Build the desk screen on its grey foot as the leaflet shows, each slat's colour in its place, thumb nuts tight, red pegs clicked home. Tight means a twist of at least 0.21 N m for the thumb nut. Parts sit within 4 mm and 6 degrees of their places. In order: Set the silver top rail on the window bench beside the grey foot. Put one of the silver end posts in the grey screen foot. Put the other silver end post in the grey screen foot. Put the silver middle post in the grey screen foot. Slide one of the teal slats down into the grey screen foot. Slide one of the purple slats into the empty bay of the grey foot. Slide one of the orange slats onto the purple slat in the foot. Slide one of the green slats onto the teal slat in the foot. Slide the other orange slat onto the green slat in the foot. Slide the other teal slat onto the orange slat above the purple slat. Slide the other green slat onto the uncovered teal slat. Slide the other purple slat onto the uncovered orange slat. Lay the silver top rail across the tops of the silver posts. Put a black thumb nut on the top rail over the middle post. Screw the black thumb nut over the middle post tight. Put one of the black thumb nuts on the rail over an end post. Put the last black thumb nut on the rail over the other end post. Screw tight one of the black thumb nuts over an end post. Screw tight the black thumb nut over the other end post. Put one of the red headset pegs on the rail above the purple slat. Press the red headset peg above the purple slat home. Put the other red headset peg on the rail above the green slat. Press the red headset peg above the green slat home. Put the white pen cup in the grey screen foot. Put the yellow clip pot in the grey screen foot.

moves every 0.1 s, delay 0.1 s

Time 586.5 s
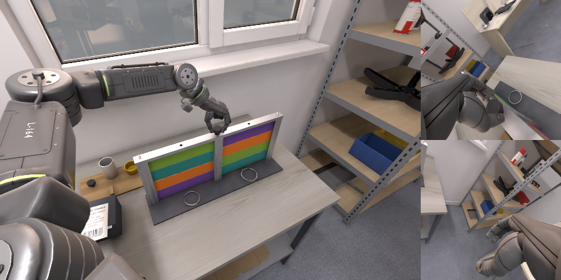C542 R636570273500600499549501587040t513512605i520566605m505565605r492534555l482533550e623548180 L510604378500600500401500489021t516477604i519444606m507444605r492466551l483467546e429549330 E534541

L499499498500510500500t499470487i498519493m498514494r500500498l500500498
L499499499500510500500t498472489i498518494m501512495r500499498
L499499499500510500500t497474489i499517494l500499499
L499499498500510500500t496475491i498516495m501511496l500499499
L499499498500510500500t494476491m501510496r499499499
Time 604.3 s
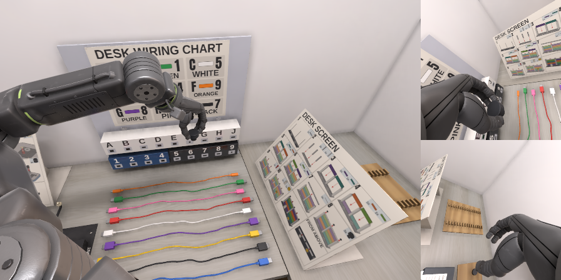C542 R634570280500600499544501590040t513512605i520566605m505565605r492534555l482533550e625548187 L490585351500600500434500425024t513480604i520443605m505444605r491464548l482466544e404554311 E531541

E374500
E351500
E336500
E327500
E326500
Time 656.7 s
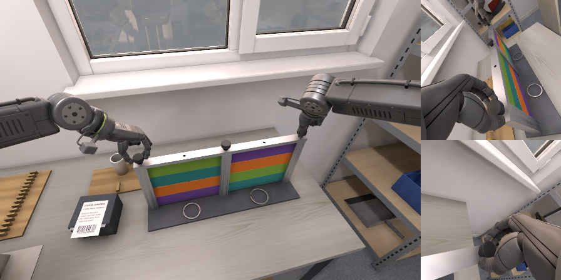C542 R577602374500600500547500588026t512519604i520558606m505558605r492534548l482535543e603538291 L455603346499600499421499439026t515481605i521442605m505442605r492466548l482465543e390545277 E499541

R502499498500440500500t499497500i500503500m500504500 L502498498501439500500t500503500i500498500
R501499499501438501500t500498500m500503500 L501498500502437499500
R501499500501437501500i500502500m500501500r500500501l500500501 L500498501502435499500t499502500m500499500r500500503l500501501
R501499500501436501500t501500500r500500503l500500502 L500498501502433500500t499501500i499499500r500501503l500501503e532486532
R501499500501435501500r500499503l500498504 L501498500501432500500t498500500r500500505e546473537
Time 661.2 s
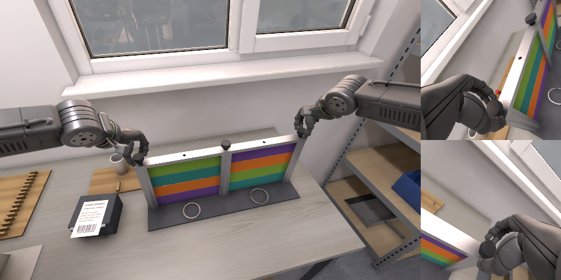C542 R576602374501600498485502599033t512516604i520562606m505562605r492535547l482535543e611542285 L455602346499600498474498404031t516483605i520439605m505439605r492464547l482465543e390541277 E499541

R501499501501435501500i500500499r499499503l501498503 L500499501501433500500t498500500r500502505l500502504e541477536
R500499500501434502500l500499503 L501499500501434501500m500499500r500501504l500501503e554461537
R500499499501434502500r500499506l500499505 L501499499501434501500t498500500l501502504e568451535
R499499498501447502500 L499497499501446502500r500500502l501501503e561457525
R498499498501467502500i500499500 L498497499501466502500
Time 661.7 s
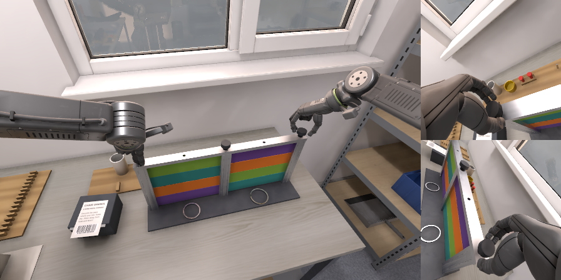C542 R577602374501600499412501547033t512517604i520562605m505562605r492534552l482533547e607553290 L455602346501600500563499422032t514483605i520439605m505438605r492466551l482467547e406531289 E499541

Rr500500502 L498497498500485501500r500500502
Rl501500501 Lr500500502l500500501
Ll500500501
Lr500500502
hold
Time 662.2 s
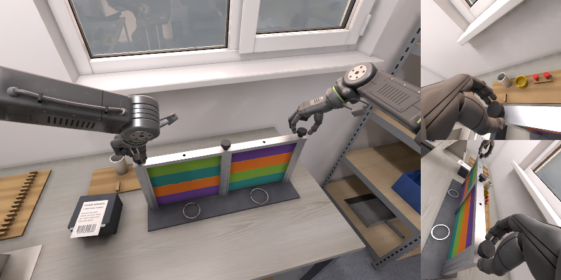C542 R577602374499600500404499529033t512517604i520561605m505562605r492534555l482533550e600555296 L455601346500600500577500437032t513483605i520439605m505438605r492466554l482467550e416524292 E499541

Lt499499500
R499499498500501499500t500505500i500496500m501495500 L499500499500501500500t499494500i500505500m500504500
R499498498500503500500 L499500499500504500500e503495499
R499498498500507500500i500496500m500495500 L499500499500507500500t500495500i500505500m500504500e505491498
R499499498501511500500i500499500m500499500 L499499499500510500500t500498499i499500500m500499500
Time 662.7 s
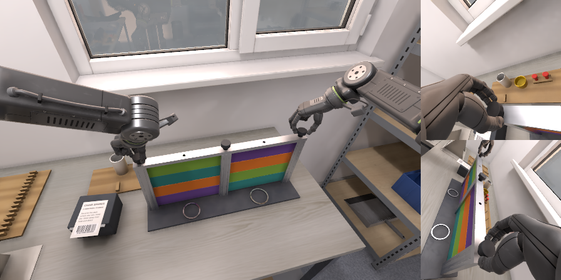C542 R577602374500600500405500531026t512520604i520558605m506558605r492534555l482533550e600555296 L455602346500600500576500435026t512481605i520443605m505441605r492466555l482467550e416524292 E499541

R500499498500522499500t501506499i499497500m500497499 L499499499500522500500t501492498i499502499m500502499r500500499
R500499498500538499500t502513497i499494499m500494498r500500498l500500498 L499500499500539500500t501485496i499505498m500505498r500500497l500500498
R499499498500552500500t502517495i499492498m499492497e529481473 L499500498500554500500t501481495i499508498m500508498e450526477
R499499498501559500500i499491498m499492497r500500497 L499500498500561499500l501500498e438544471
R498499498501562501500t502516496i498489497m500490497l501500498 L497499499500564500500t500482495r500500498l501499498e442548469
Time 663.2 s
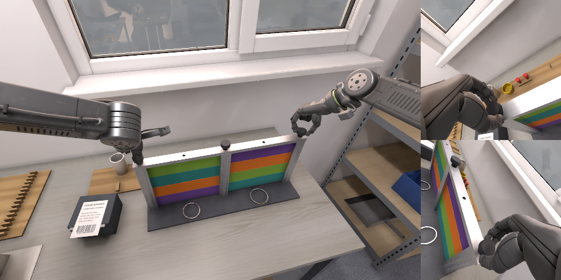C542 R577602374501600499429501570022t512523604i520558605m505557605r492534554l482533548e609552289 L455602346499600499538499408022t514478604i519444605m505442605r492466553l482467548e409523287 E499541

R498499499501562501500r500500498 L497500500501564500500i499508498m499508497r500500498
R498499499501561501500t502516495m500491497r500500498l501500498e493476502 L497500500501564500500r500500498l500500498e469528475
R499499499501560500500r500500498l500500498 L498500500501563499500t498483495r500500498l500500498
R499499500501560500500 L497500501501562499500
R499499500501562499500t504516495r500500498l500500498 L497500501501562498500r500500498l500500498
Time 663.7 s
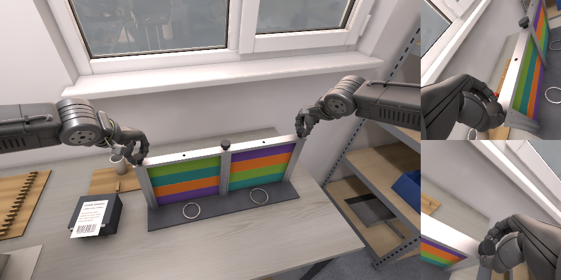C542 R577602374499600499509501600022t511523604i520557605m505557605r492533551l482533545e610541285 L455602346498600499450498414022t515478605i519444605m504443604r492466550l482467545e391538277 E499541

R499499500500563499500 L498500501501563499500
R499499500500563499500e456493531 L498500502500564498500t496483494r500499498l500499498
R499499500500552499500r500501499l500501499 L499499502500554498500
R499499500500533499500 L499499501500535498500
L500499501
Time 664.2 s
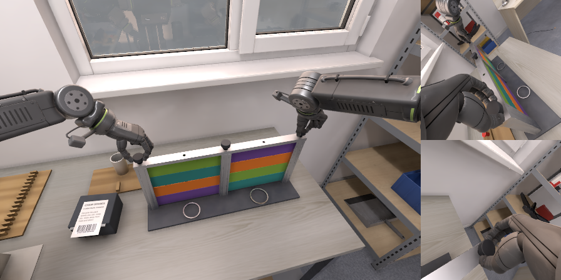C542 R577602374499600500580500560022t512522604i520557605m505556605r492534549l482534544e597537296 L455602346499600500402499481022t516477604i520443605m504443604r492465548l482466543e393547281 E499541

Lt495483495i499509498m501507498r499499499l500499500
Rt504518495r500501499l500501499
hold
R499499500500499500500t503513497i499493498m500494498 L500499501500498500500t496487496i499506498m500505498
R500499500500492500500t501505499i500498499m500498499l500499500e503496497 L500500501500491500500t499496499i500502499m499502499
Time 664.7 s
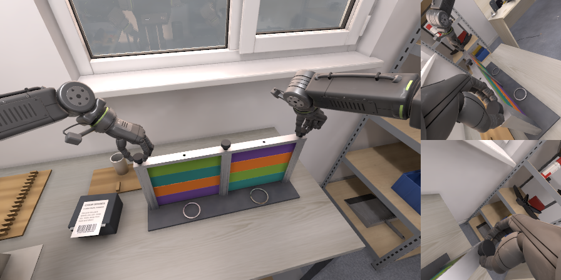C542 R577602374500600500584500554022t511522604i520557605m505556605r492535548l482535543e594537298 L455602346499600500401499489022t515478604i520444605m506442605r491464547l482465543e394549283 E499541

R500499500500482500500t500499500i500501500m500501500r500499501l500499501 L500500501500482500500t501500500i500499500m499500500
R500499500500466500500t500499500i500501500 L499500501500466500500t500501500i500498500m500499500
R499499499500452500500t500498500i500502500m500502500e534509478 L499500501500451500500t500501500i499498500m500498500e488481482
R500499498500444500500t500498500i500503500m500502500 L500499499501442500500t500502500i499498500m500497500
R501499497500440500500t500498500i500503500m500503500 L502498497501438499500t500503500i499498500m500497500e496479489
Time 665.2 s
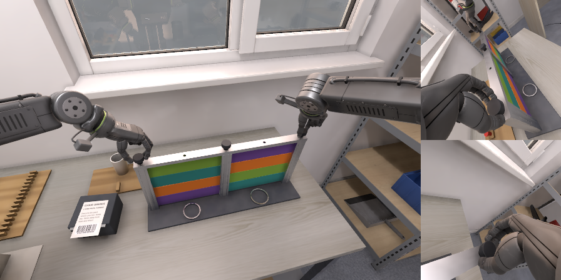C542 R577602374500600499556501583027t512519604i520559605m505558605r492534548l482534543e601537292 L455603346498600499414498449027t516480605i520440605m505441605r491464547l482465543e391546278 E499541

R502498498501439500500 L502497497501438499500m500499500
R501498499501439501500m500502500 L501498499501437499500r500500501l500501501
R501499500501439501500r500500503l500500501 L500498501502436500500t498501500r501502503l500502502
R501499500501439501500t501500500l501499505 L501499502502436500500m500500501r500502505l501502505e525491527
R501499500501439501500i500501500r500499503 L501499501502436500500t498501500m500499501r500501503l500501503e533486532
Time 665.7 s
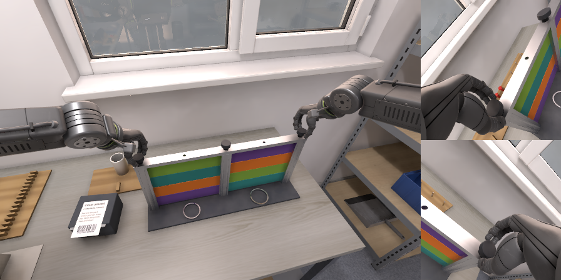C542 R577602374501600498472502596031t512517604i520561605m505561605r492534550l482534544e612543285 L455602346500600498486498401031t515482605i519439605m505439605r492465549l481466544e392539278 E499541

R501498500501438501500r500500504l500499502 L501498500501436500500t498501500r500500502l500500502e545474535
R500499499501438502500l500500501 L500499499501436501500r500499503l500500501e558461534
R498499498501441502500r499501503l500500501 L499499499500440501500e566455530
R498499498501458502500r500500502 L499498499500456502500l500500501e553465520
R497499498501477501500r500500501l500500501 Lr500500502l500500501
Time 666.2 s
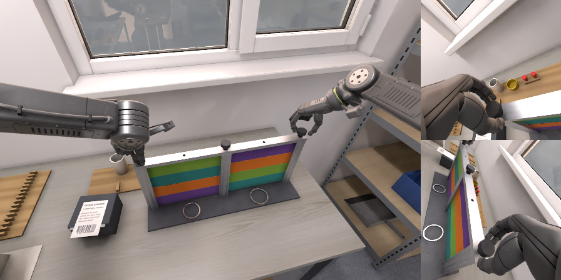C542 R577602374500600499409500541032t512517604i520562605m505561605r492534555l482533548e605554292 L455602346501600500568499427032t513483605i519438605m505438606r492465554l482467548e409528290 E499541

Rl500500501 L499498498500491501500l500500501
R498498497l500500501 Ll501500501
Lr500501501l501500501
hold
Ll500500501
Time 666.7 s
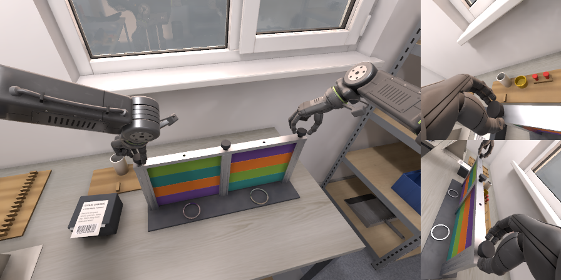C542 R577602374499600500404499529032t512517604i520562605m505561605r492534555l482533550e601555296 L455602346500600500577500436032t513483605i519438605m505438606r492466556l482467549e417523292 E499541

Rt500503500i500498500m500497500 Lt500497500i501502500m500503500
R499499498500502500500t500505500i500495500m500495500 L499499499500502500500t500495500i501505500m500506500e502498500
R499499498500505500500 L499499499500505500500t500495500e502495498
R500499498500508500500t500504500i500495500m500496500 L499499499500508500500t500498500i500502500m500502500e499495497
R500499498500514499500t501504499i500499500m500498499 L499500499500514500500t500493498i499501499m500502498r500500499
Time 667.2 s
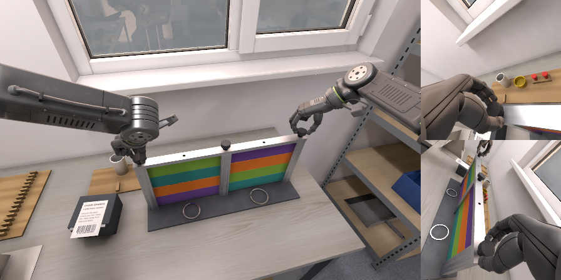C542 R577602374499600500405499532025t512520605i520558605m505557606r492534555l482533550e601555295 L455602346500600500575500434026t513481605i520443605m505443606r492466556l482467550e417522292 E499541

R500499499500529499500t502511497i499497499m500496498r500500498l500500499e521489483 L499500499500529500500t501486496i499504498m500505497r500500497l500500498
R500499499500544499500t502517495i499493498m500492497l501500498 L499500499500547500500t501482495i499507498m500508497l501500498e459515480
R499499498500556500500i499492498m500492497r500500497 L500499498500559500500i499506499m500507498e442535473
R498499498501560501500t501516495i499490497m500491497l501500498 L498499499500565499500t500483495m500508498r500500498l501500498e439547469
R498499498501562501500r500500498l500500498 L498499499500566499500i499506498m500509497r500500498e446548468
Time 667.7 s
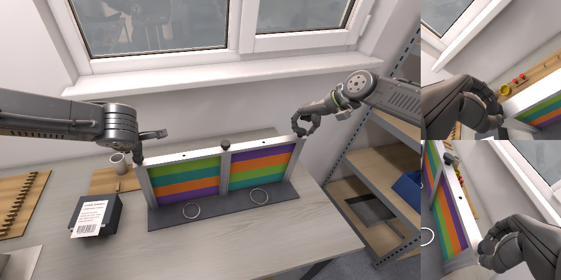C542 R577602374501600499435502576022t512523604i520558605m505557605r492534553l483533548e610550288 L455602346499600499530499405022t514478604i520444605m505443605r492466553l483467548e406525287 E499541

R498499498501562501500r500500498e498474496 L498500500501566499500i499507498r500500498l500500498
R499499499501561500500t503517495r500500498l500500498 L498500500501565499500t499484495r500500498l500500498
R499499500501560500500 L498499500501564499500e486520489
R499498500501561499500t505516496i498491498r500500498l500501498 L498499500501564499500m500508498r500500498l500500498
R499499500501562499500 L498499501501564499500
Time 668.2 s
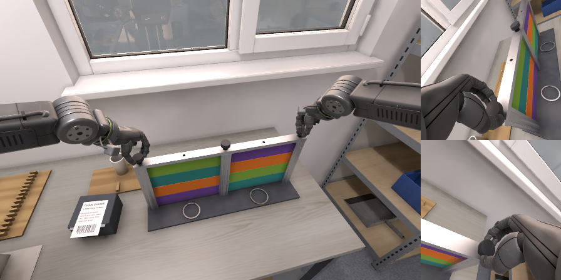C542 R577602374499600499516501599022t511523604i521557605m505557605r492534550l482533545e609539286 L455602346498600499440498420022t515478604i519444604m505443605r492467550l482467545e390539276 E499541

R499499500500563499500 L498500501500565498500
R499499500500561499500t503517495r499501498l500501499e455496531 L499500501500564498500t496484495r500499498l500499499
R499499500500545499500 L500499500500548497500
L500499500500527498500
R499499500500510499500
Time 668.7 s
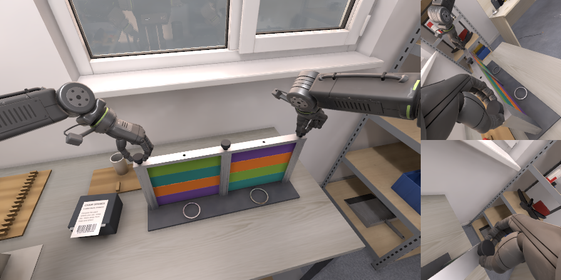C542 R577602374499600500582501557022t511522604i520557605m505556605r491534548l482535544e596536296 L455602346500600500400500491022t516478604i520443605m505443605r492466548l482466543e394549283 E499541

hold
Rt505518495i499492498r500501499l500500499 Lt495485495r499499500l500499499
hold
R500499500499496499500t503510498i499496499m500496499r500501500 L500499501500496500500t497492498i500504499m500505498r500499500
R500499500499488499500t500501500i500499500m500499500r500499501l500500501 L500499501500488500500t500499500i500501500m500501500r501501500l500501501
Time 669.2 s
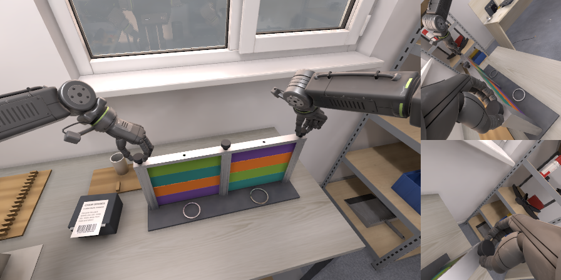C542 R577602374499600500585500553022t512522604i520557605m505556605r491535547l482535543e594536298 L455602346500600500400500495022t514478604i520443605m505443605r491465547l482465543e395550284 E499541

R500499500500475500500t499499500i500501500m500501500 L500499501500475500500t501501500i500499500m500499500
R499499500500460500500t499499500i500502500m500502500 L500500501500458500500t500501500i499498500m500499500
R499499499500448500500t500498500i500502500m500502500 L500500499500446500500t500502500i499498500m500498500e487480480
R500499498500443500500t500498500i500503500m500503500e537513474 L501499498500440500500t500502500i500498500m500497500
R501499498500441500500t500498500m500503500 L502498497501438499500i500499500
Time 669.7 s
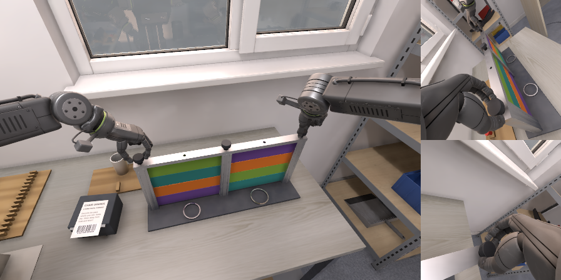C542 R577602374500600499551501586028t512519605i520559605m505558605r491534548l481535544e602537292 L455603346498600500415499448027t515480604i520440605m506441606r492466548l482466544e391547278 E499541

R502499498501440501500i500501500 L502498498501437499500
R502499499501439501500 L501498499501436499500t499501500m500499500r499500503l500500501
R501499500501439501500r500499502l501499503 L500498501501435499500t498501500r500501503l501502503
R501499501501439500500t501500500i500501500r500500505l500499503 L500498501502434500500r500500505l501501504
R501499501501438501500r500500504l501498504 L500499501502434500500t498501500i500499500r500500504l500500503e535488534
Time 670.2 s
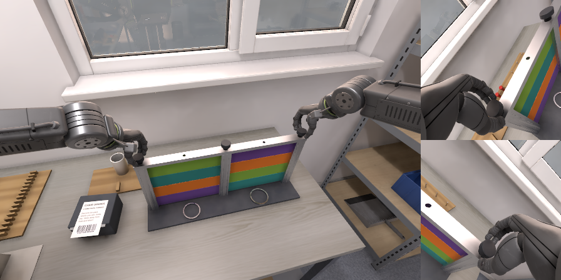C542 R577602374501600499467501595031t511517605i520561605m505561605r492534549l482534545e612544284 L455602346500600499488499401031t514482604i520439605m506438606r492467550l482467545e392539278 E499541

R501499500501438501500r500500503l500499503 L501499500501434501500l500500502e548474537
R499499499501438502500r500500502l501499502 L501499499500435501500e562459535
R498499498501445502500m500501500e459514535 L500499499500442501500r500500502l500500501e564457528
R498499498501463502500r500500502l500500502 L499498499501461502500l500500501
Ll500500501
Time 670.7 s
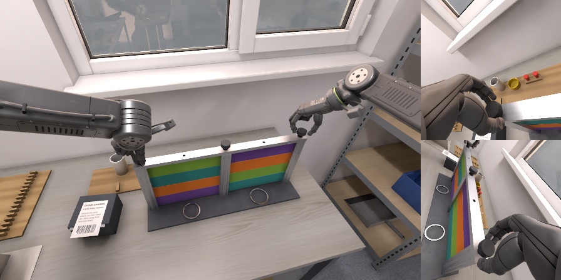C542 R577602374500600500407500538032t512517605i520562605m505562605r492534554l482533549e604554292 L455603346501600500570499429032t513483604i520438605m506438606r492467554l482467548e410527290 E499541

R498498497l500500501 L498498498l501500502
Rr500500501
R499499498500500499500
hold
R499500499
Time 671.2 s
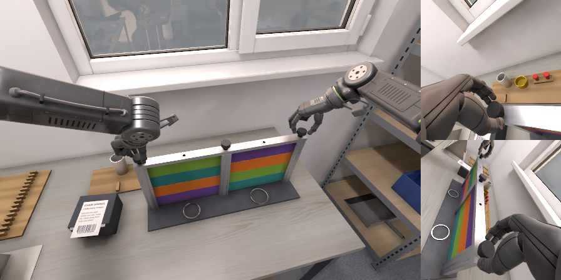C542 R577602374499600500404499529032t512517605i520562605m505562605r492534555l482533550e600554296 L455602346499600500577501436032t513483604i520438605m506438606r492467555l483467550e417524293 E499541

Rt500502500i500499500m500498500 Lt500499500i500501500m500502499
R499499498500502500500t500506500i500495500m500495500 L499499498500502500500t500496500i500504500m500506499e502497500
R500499498500504500500 L499499498500504499500m500505500e503494498
R500499498500508500500i500495500m500495500 L499499499500507500500t500499500i500504500m500504500e500494497
R499499498500512500500t501504499i500499500m500499499 L499500499500511500500t500499500i500499500m499500500
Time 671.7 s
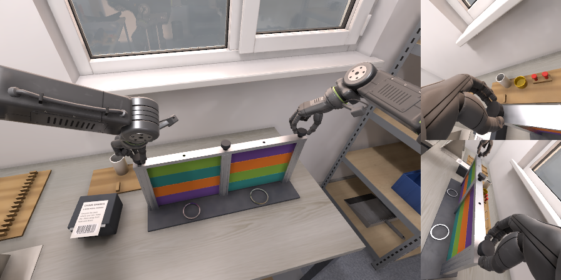C542 R577602374499600500405499532025t512521605i520558605m505558606r492534555l482533550e601554295 L455602346500600500575500434026t513481604i520442605m506443605r492467555l483467550e417523292 E499541

R500499499500527499500t501510497i499496499m500496498r500500498l500500499 L499500499500527500500t500492498i500502499m499503498r500500499l500500499
R500499499500546499500t502517495i499493498m500493497l501500498 L499500499499545500500t501485497i499505499m500506498r500500497l500500498e463511481
R500499498500560499500t503518495i498492498r500500497 L500500498499558499500t501484496i499506499m500507498e446529474
R498498498501565500500i498490497m500492497l501501498 L499499498500563499500t500483496i499506499m500507498l500500498e441543470
R497498498502564501500i498489497r500500498l501500498 L498500499501563499500t499485496m500508497r500500498l501500498e448542469
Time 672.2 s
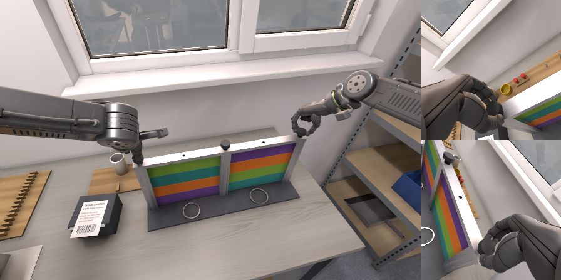C542 R577603374501600498435502576022t512523604i520559605m505557605r492534553l482533548e610550288 L455602346500600499533499405023t514478604i519443605m505443605r492467553l482467548e407525287 E499541

R497499499502563501500r500500498 L498500500501563500500r500500498e460537472
R498498499502564501500t503517495m500493498r500500498l500500498e487478508 L498500499501563500500r500500498l500500498
R499498500501564500500 L498500500501563499500
R499498500501566499500r500500498l500500498 L498499501501563499500r500500498l500500498e490524495
R499498500501567499500 L498499501501564498500
